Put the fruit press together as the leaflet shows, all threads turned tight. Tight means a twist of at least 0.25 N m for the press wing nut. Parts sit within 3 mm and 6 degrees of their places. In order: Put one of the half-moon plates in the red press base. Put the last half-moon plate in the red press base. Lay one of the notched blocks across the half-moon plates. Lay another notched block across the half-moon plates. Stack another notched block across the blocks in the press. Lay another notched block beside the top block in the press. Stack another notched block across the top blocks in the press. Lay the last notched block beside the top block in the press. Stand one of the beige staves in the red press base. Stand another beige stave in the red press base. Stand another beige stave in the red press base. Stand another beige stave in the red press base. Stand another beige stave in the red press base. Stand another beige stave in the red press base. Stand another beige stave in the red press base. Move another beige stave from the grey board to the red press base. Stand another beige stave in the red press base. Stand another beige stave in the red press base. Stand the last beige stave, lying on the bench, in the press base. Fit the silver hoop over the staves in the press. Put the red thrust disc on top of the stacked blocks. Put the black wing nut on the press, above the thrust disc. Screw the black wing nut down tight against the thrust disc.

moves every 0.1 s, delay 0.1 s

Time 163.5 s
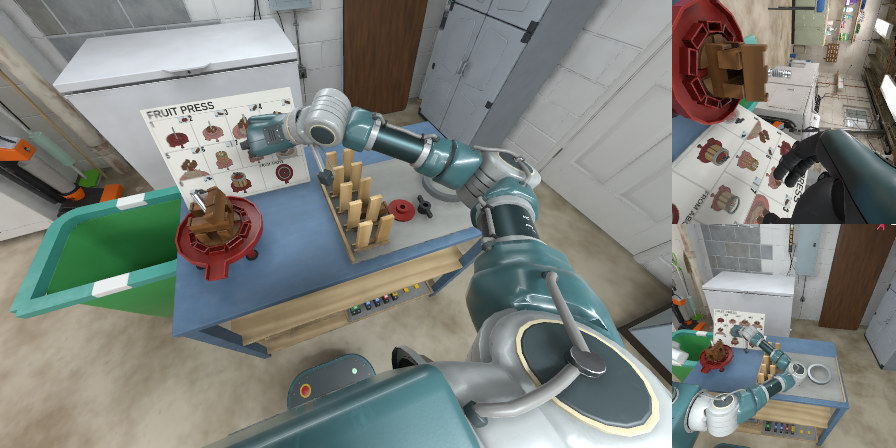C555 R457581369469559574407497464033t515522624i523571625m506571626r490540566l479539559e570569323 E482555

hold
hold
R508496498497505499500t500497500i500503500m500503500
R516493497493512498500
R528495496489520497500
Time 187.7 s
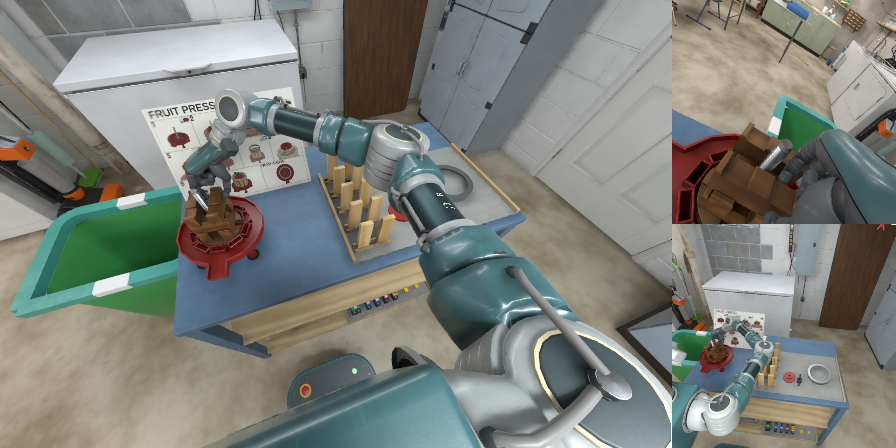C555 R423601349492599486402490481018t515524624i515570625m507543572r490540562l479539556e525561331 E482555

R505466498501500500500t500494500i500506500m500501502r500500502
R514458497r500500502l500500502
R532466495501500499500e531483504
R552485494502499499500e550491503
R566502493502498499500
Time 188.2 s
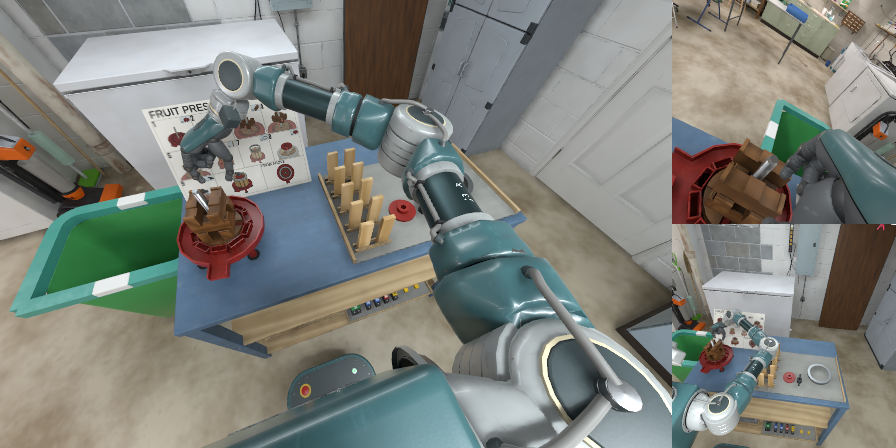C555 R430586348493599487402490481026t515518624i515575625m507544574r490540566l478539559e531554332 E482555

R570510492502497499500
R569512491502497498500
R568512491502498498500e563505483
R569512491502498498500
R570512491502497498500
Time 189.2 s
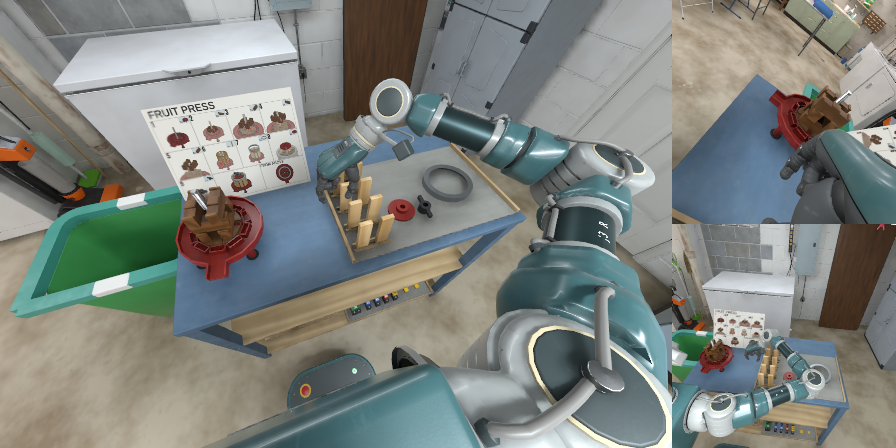C555 R503596340498600497404497473027t515518624i515576625m507544574r490540566l478539559e592557311 E482555

R567512492502498498500
R556512493502498498500
R540514495
R521512496
R508507498
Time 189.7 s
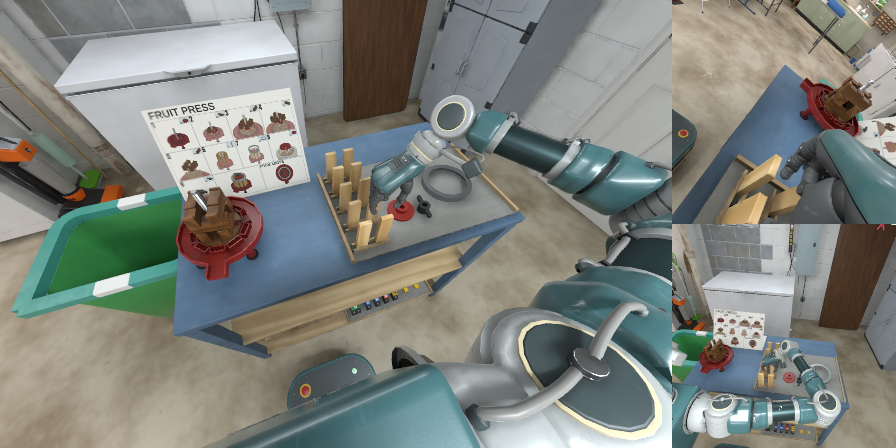C554 R530603337500600500405500470027t515518624i515576625m507544574r490540566l478539559e608554292 E482555

R501501499
hold
hold
hold
R500508499e502506498
R501517498e501508498
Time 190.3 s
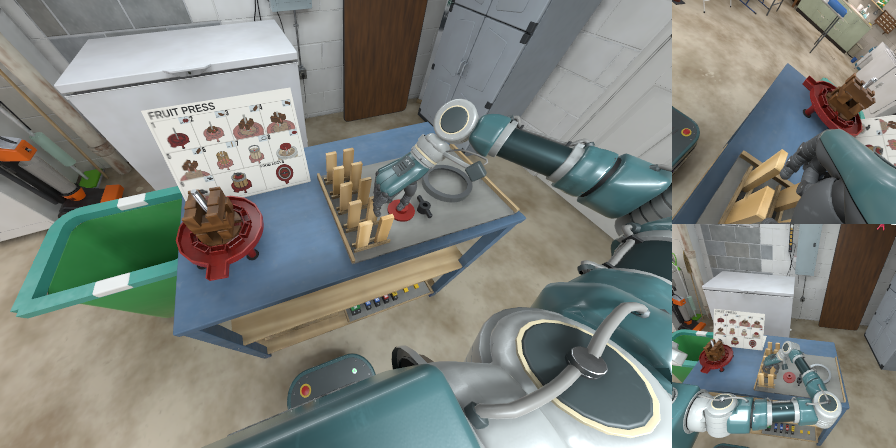C554 R531604337500600500405500470027t515518624i515576625m507544574r490540566l478539559e609554290 E482555

R501520498
R500517499
R499511499
hold
R499500498
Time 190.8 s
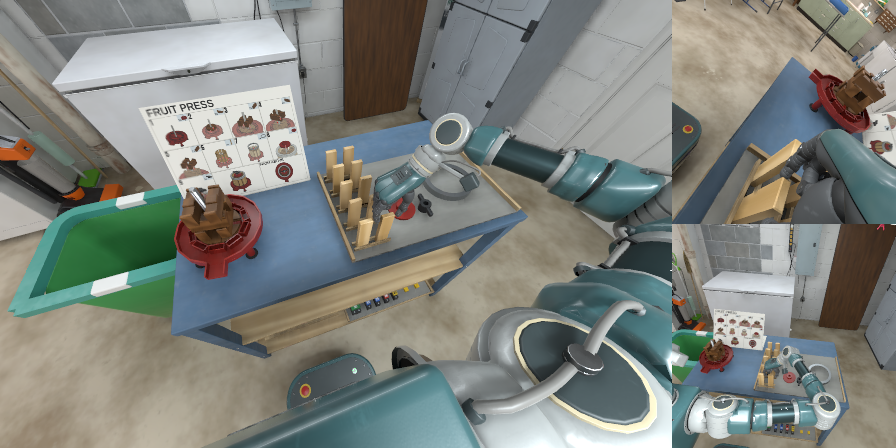C555 R532610337500600500405500470027t515518624i515576625m507544574r490540566l478539559e609555290 E482555

Rt500503500i499497500
Rt500505500i499495500
Ri500495500
Rt500504500i500495500
Rt500503500i500495500
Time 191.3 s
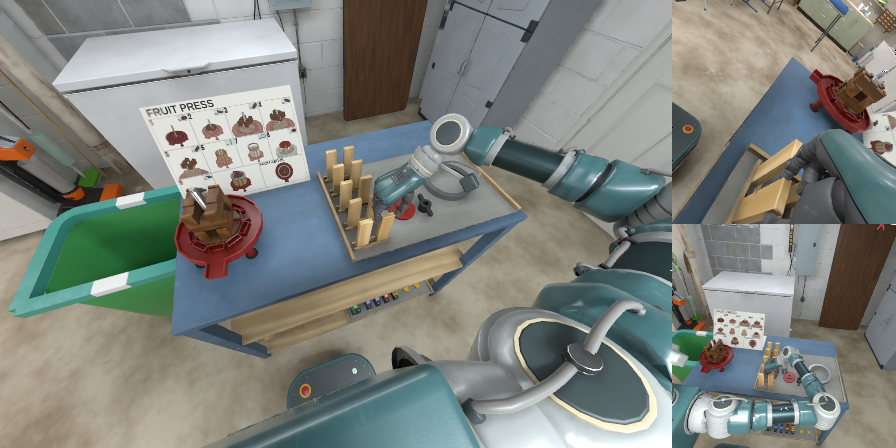C555 R532610337500600500405500470020t515522624i515571625m507544574r490540566l478539559e609555290 E482555

Rt500503500i500495500
Rt500504500i501495499
Rt501514497i502486496m500500497r500501498l501500498
Rt502523493i504477492r500500497
Rt502525492i503476492m500500497l501500497
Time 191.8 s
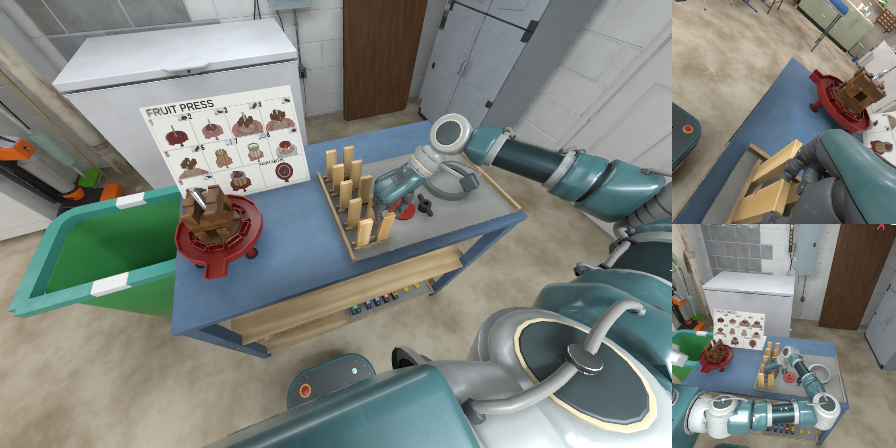C555 R532610337500600500405500470017t515524624i515568625m507544573r490540565l479540558e609555290 E482555

Rt502526492i503475492m500500497r500500497
Rm500500497r500500497l500500498
Ri504475491m500500497r500500497l500500498
Rm500500497r500500497l500501498
hold
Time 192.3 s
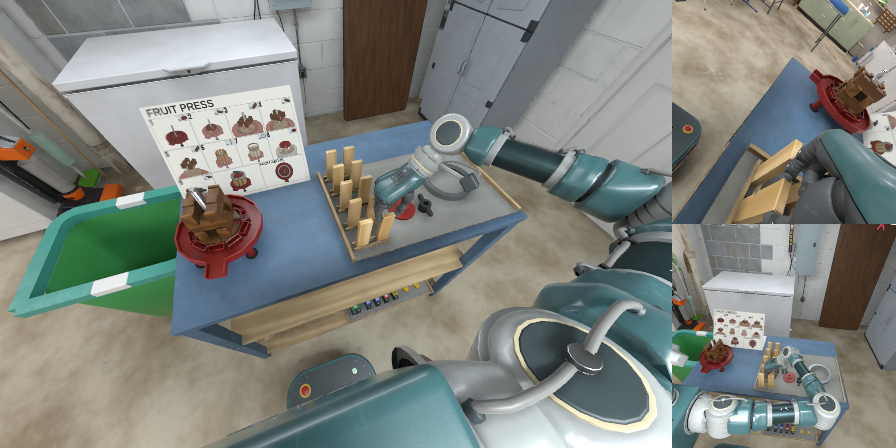C555 R532610337500600500405500470016t515524624i515567625m507544568r491540561l479540555e609555290 E482555

R499497499m500500497r500501497l500501498
R499487499
R499474499m500500497l500501498
R499461499m500501498r499501499l500501498
R500452499
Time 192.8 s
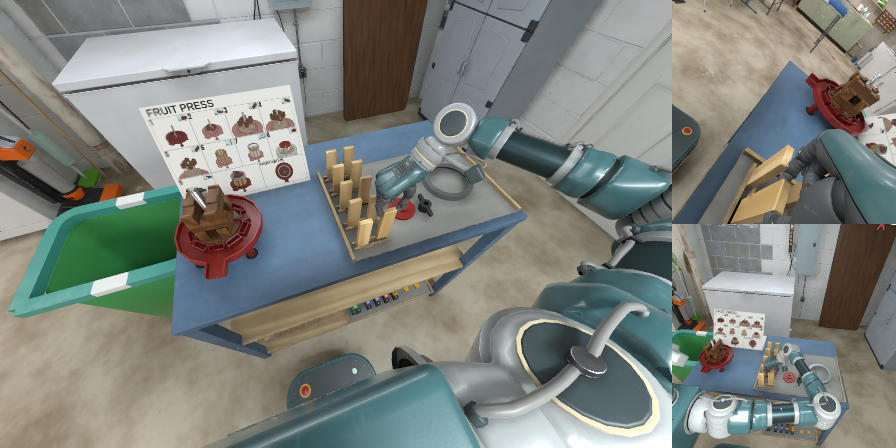C555 R532603337500600500405500470016t515524624i515567625m507544564r491541557l478541552e609554290 E482555

R499446499
R497442499500500500500r500501499
R490442498500499500500
R481446497500497500500
R464459495500494500500e477495533
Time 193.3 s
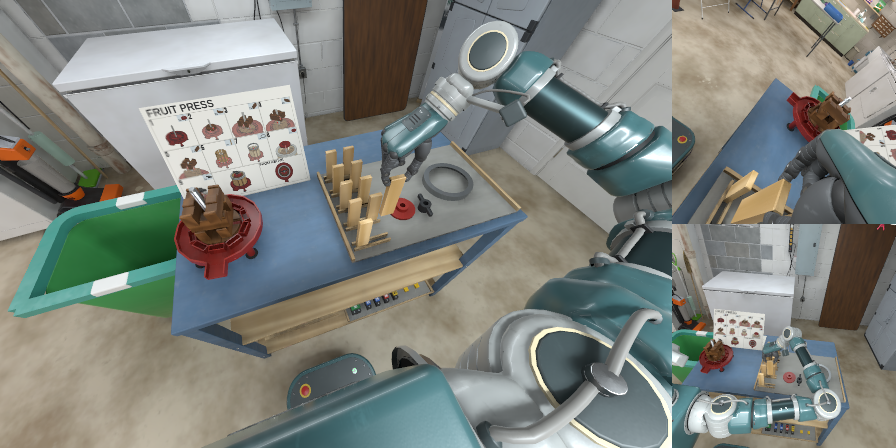C554 R530575337500600500405500469017t515524624i515567625m507545563r490542556l478542551e607551293 E482555

R448474494500492500500e468495540
R437493492500491499500e462497542
R433505491500491500500
R433513490500490500500
R433514490500490500500
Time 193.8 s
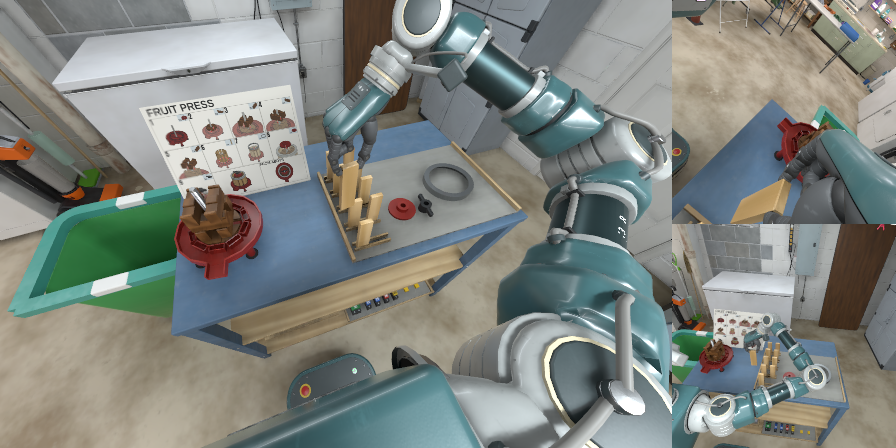C555 R502568334500600500410500456017t515524624i515567625m507545563r490542556l478542551e591549313 E482555

R433515491500490501500e447504531
R433514491500490501500
R433514491501491501500
R433515490501491501500
R433515491501490501500e438505513
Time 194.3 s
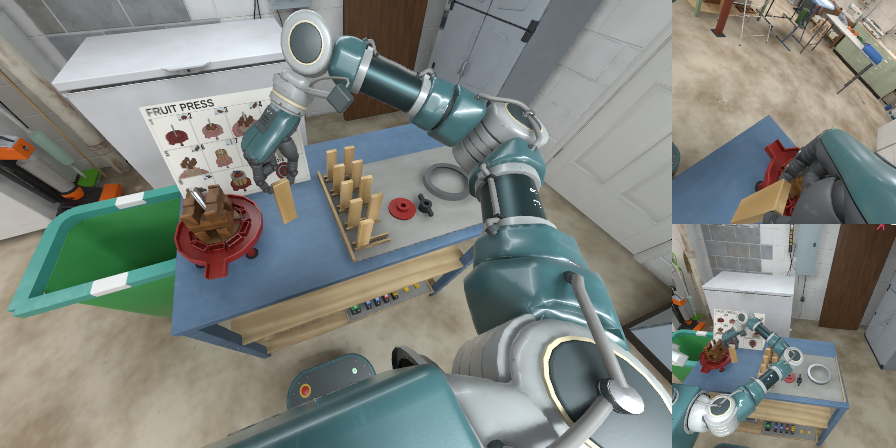C555 R468576330500600500419500441017t515524624i515567625m507545563r490542556l478542551e563552328 E482555

R434515491501490500500e437502508
R436516491501491500500e437503503
R442518492500492501500e441506499
R460521495500494501500
R479523497501497501500
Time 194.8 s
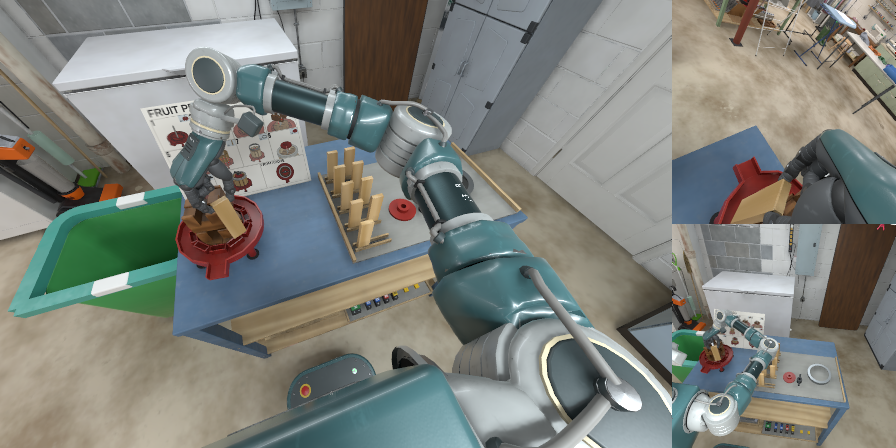C555 R437585327501600499430500428017t515524624i515567625m507545563r490542556l478542551e531554332 E482555

R494516499
hold
hold
hold
R495506503
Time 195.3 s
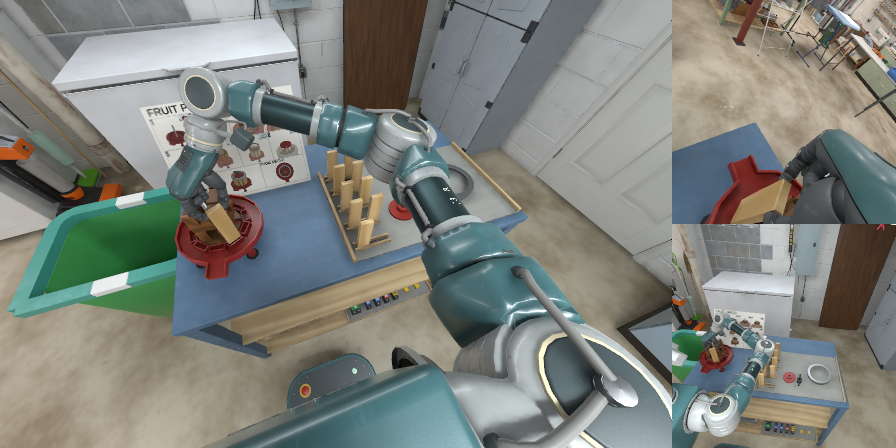C555 R434590327500600500431500427017t515524624i515567625m507545563r490542556l478542551e525557332 E482555

R491511506
R492514505
R496514501
R500515499
R500515498
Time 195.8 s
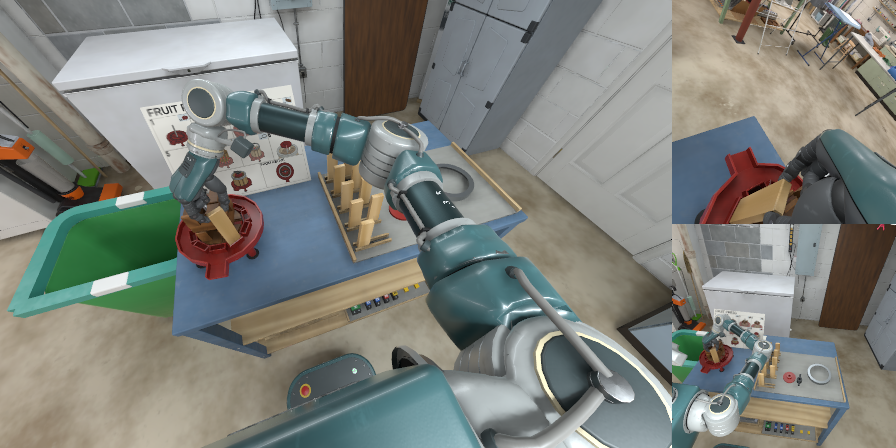C555 R431596329500600500431500427017t515524624i515567625m507545563r490542556l478542551e523560331 E482555

R500510498
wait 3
Rt501513497i502487497
Rt500499500i500499500
R500500498i500501500
R500498498t500499500i500501500
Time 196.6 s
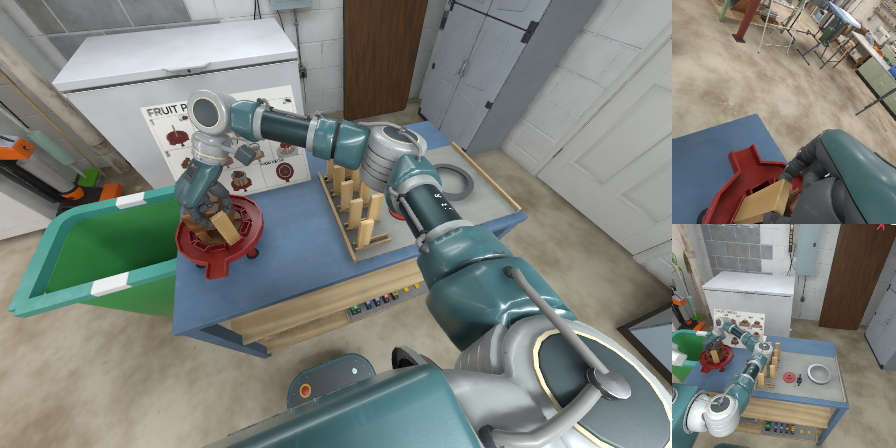C555 R431599329500600500431500427019t515523624i515568626m507545563r490542556l478542551e523562331 E482555

R500487499t500499500i500502500e499491501
R504476499t500501500i500499500e503486502
R523479500500504500500t500495500i500506500m500499502r500499501l500499501e524489505
R546492501499508500500m500499505r500497503
R563502503499511500500m500498507r500499506l501498505
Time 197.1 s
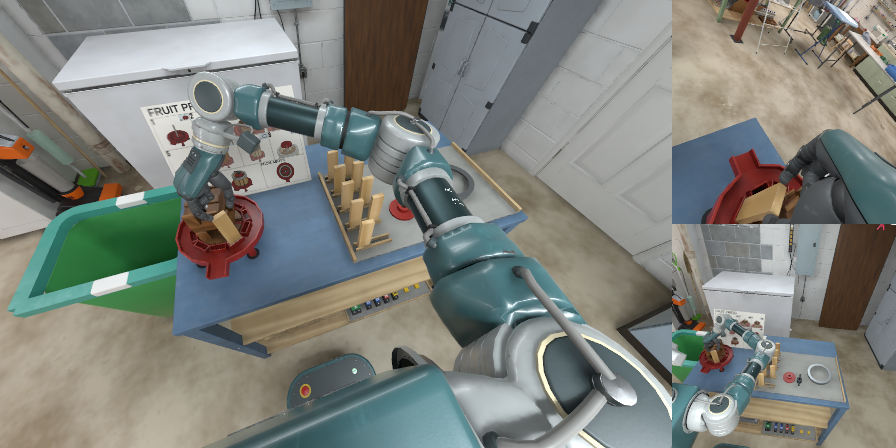C555 R438592329500600501429500430023t515520624i514572626m507544564r490541557l478541551e528557332 E482555

R569505503500511500500m499499507r500499505l501499504
R569507502500511499500m499500506l501498504e573503488
R568507502500511499500r500500502l501498503
R567506502499512499500r500500502l500499503
R568507502499512500500m500500501r500500502
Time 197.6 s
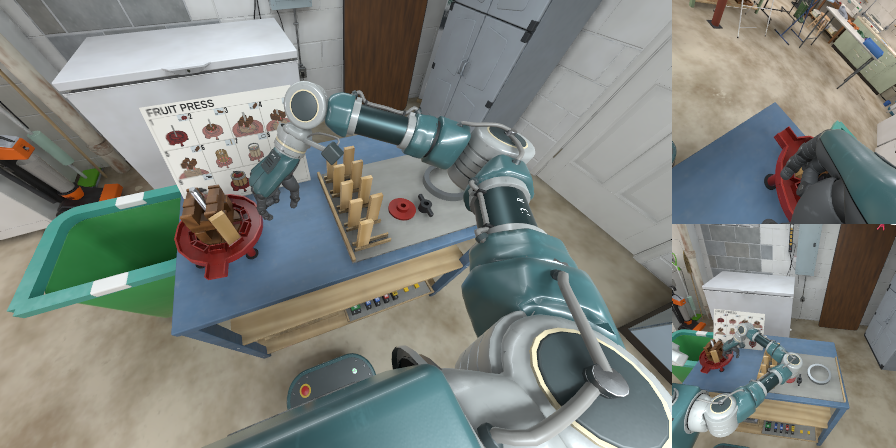C555 R472595331500600501416500445028t515517624i515576626m506543573r490540563l479538557e563560328 E482555

R568506503499512500500r500500502
R568507503500511499500r500500502l500501501e561493458
R566506503500511499500e555489455
R562507502500511500500e547489454
R548509501500508500500e533492463
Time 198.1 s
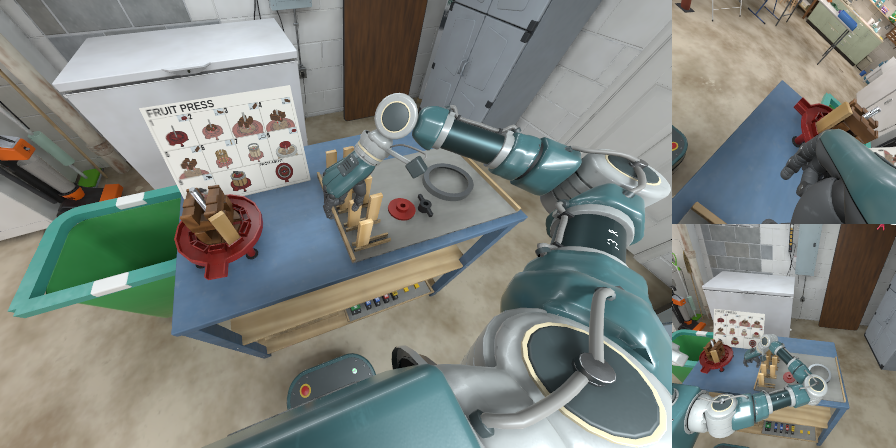C555 R506599332500600500407500464028t515517624i515576626m506543574r490540566l478539559e595558308 E482555

R531511500500505499500
R513509500
hold
R499500499
R499499498500500500500
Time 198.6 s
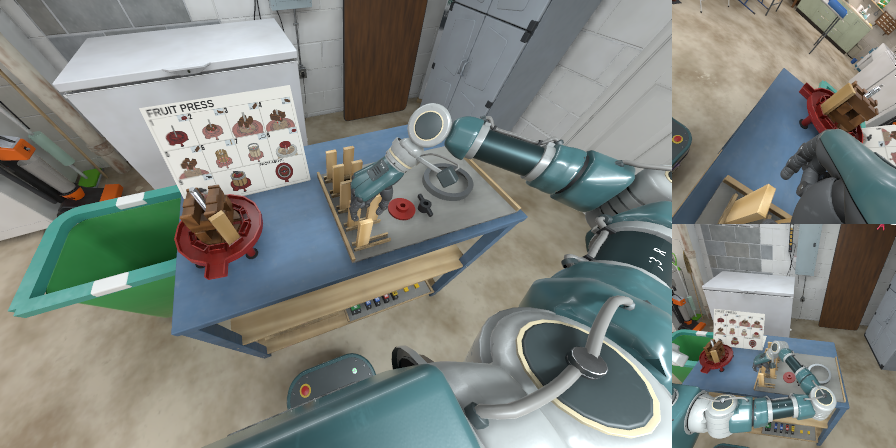C555 R518602333500600500405500470028t515517624i515576626m506543574r490540566l478539559e605556296 E482555

R500500498
R500507498
R499515498
R499519498
R499517499
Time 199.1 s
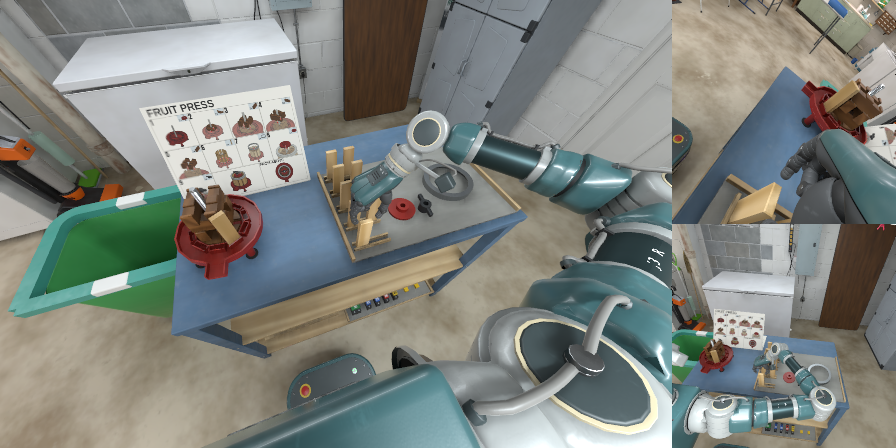C555 R518606333500600500405500470028t515517624i515576626m506543574r490540566l478539559e605557296 E482555

R499511499
hold
hold
R500499498t500503500i500496500
Rt500505500i500494500
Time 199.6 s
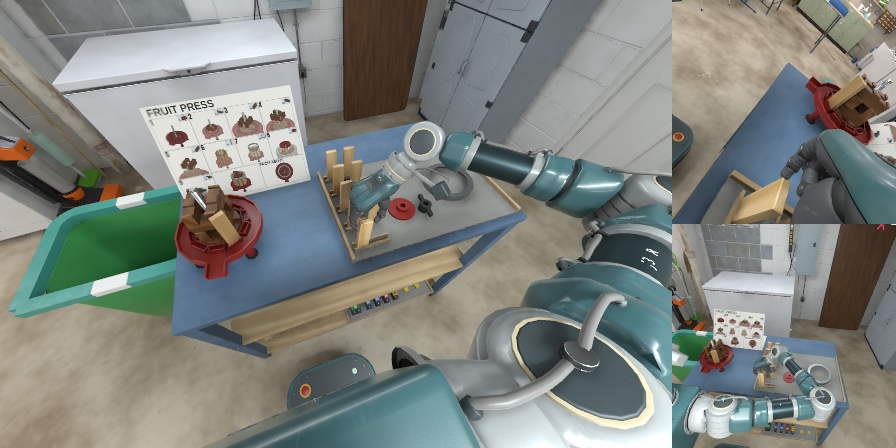C555 R518610333500600500405500470028t515517624i515576626m506543574r490540566l478539559e605558296 E482555

Rt500505500i500494500
Rt500505500i500494500
Rt500504500i500493500
Rt500504500i500493500
Rt501505499i501493498
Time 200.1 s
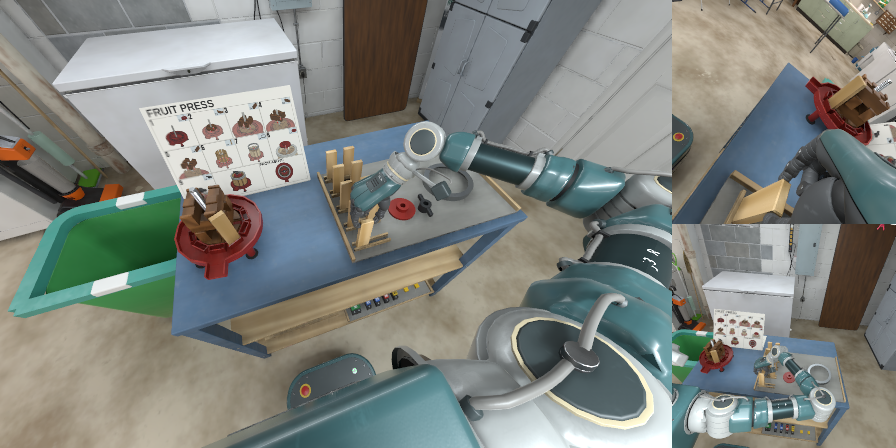C555 R518610333500600500405500470018t515522625i515569626m506543574r490540566l478539559e605558296 E482555

Rt501515496i502485495m500500498r500501498l501500498
Rt502525493i504477492m500500497r500500497
Rt502527492i504476491m500500497r500500497l501500497
Ri504475491m500500497r500500497
Rm500500497r500500497l500500498
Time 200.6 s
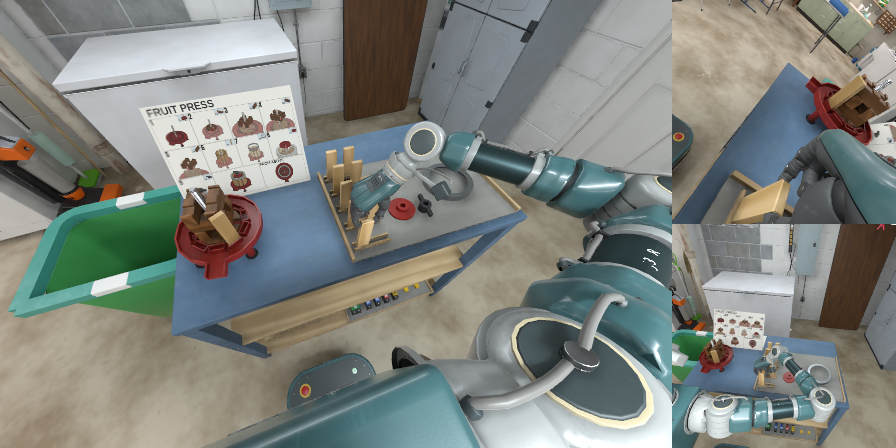C555 R518610333500600500405500470016t515524624i515567625m506543571r490540563l479539557e605558296 E482555

Rm500500497r500500497l500500498
Rm500500497r500500497l500501498
hold
R499497499m500500497r500501497l500501498
R499487499
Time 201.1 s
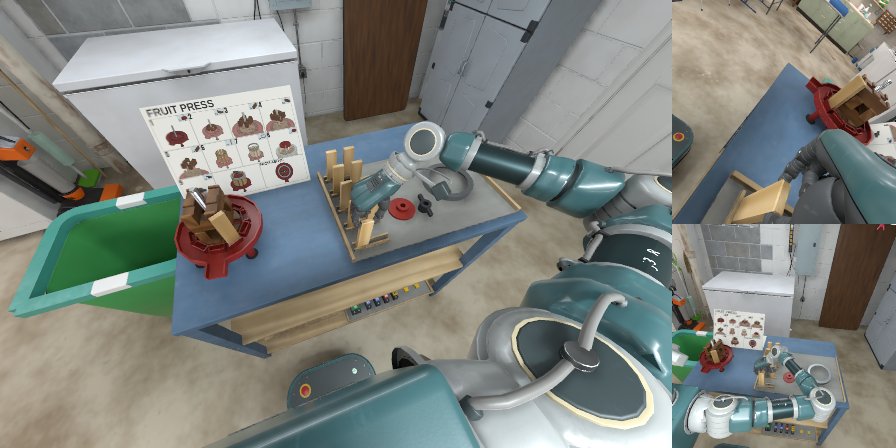C555 R518610332500600500405500470016t515524624i515567625m506543566r490540559l479540554e605558296 E482555

R496476500500501500500
R484473503500504500500m500501498r499501499l500501498
R468476508500507500500
R451483514500511500500
R439488518500514500500m500501499r500502499e464503538
